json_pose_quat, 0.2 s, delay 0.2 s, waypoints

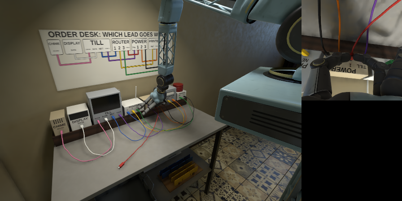R 753 -138 897, 47 -13 -88, 15 99 -6, 5, tips 0 -14 158, 30 127 155, 0 13 160, -30 123 159. Base. Camera 67 530 1366, 68 -62 -40, -68 -73 -2
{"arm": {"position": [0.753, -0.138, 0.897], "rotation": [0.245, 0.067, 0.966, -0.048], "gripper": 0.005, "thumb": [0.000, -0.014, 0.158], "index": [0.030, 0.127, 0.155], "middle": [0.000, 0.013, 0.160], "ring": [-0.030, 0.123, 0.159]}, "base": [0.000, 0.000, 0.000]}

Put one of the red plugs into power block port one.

{"arm": {"position": [0.762, -0.140, 0.898], "rotation": [0.245, 0.069, 0.966, -0.048], "gripper": 0.000, "thumb": [0.000, 0.003, 0.147], "middle": [0.000, -0.015, 0.141], "ring": [-0.030, 0.123, 0.158]}}
